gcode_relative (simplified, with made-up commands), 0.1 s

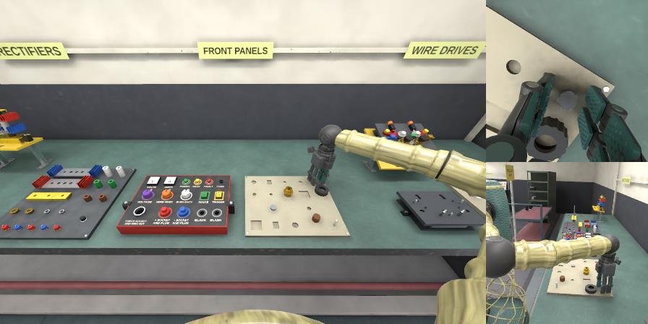R 692 -492 836, 0 0 -100, 5 -100 0, 41. Base. Head -12 38. Camera 123 -19 1445, 77 -16 -61, -21 -98 0

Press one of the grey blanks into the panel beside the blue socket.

G91 G1 X-0.1 Y-0.6 Z0.3 A0.0 B0.0 C0.0 S1.2
